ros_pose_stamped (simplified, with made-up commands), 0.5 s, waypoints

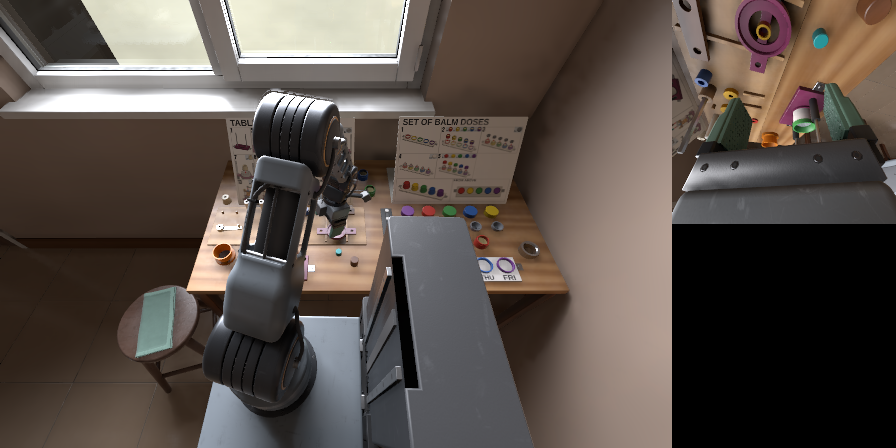R -25 -415 852, 17 6 -98, -49 87 -3, 82. Base. Head -89 54. Camera -58 93 1547, 1 -58 -81, -100 -2 0
pose: {position: {x: -0.0248, y: -0.4147, z: 0.8520}, orientation: {x: -0.256, y: 0.962, z: 0.007, w: 0.092}}
gripper: {position: 0.0818}
base: {forward: 0.0000, left: 0.0000, turn_left: 0.000}
head: {pan: -1.550, tilt: 0.948}

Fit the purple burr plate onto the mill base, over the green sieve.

pose: {position: {x: -0.0486, y: -0.4482, z: 0.7958}, orientation: {x: -0.318, y: 0.948, z: -0.004, w: 0.000}}
base: {forward: -0.0001, left: 0.0000, turn_left: 0.001}
